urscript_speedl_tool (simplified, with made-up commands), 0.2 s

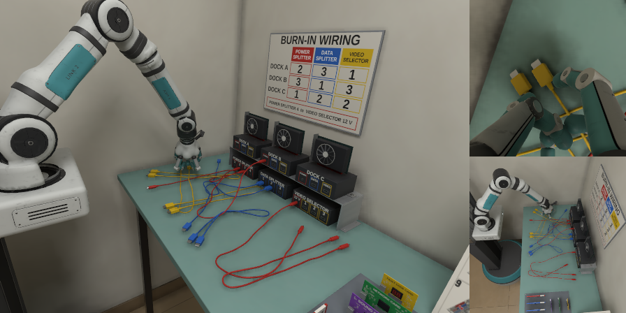R -178 476 1091, -4 91 42, 9 42 -90, 38, tips 0 28 100, 23 -7 147, 16 22 108, -16 22 108, -23 -7 147. Base. Camera 1305, 2 36 93, 100 -6 0

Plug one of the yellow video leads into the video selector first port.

speedl(in_tool([0.002, 0.018, 0.051, 0.01, -0.01, -0.02]), a=5)
rq_move(192)
set_thumb([0.000, 0.000, 0.000])
set_index([0.000, 0.000, 0.000])
set_middle([0.000, 0.000, 0.000])
set_ring([0.000, 0.000, 0.000])
set_little([0.000, 0.000, 0.000])
set_base([0.000, 0.000, 0.00])
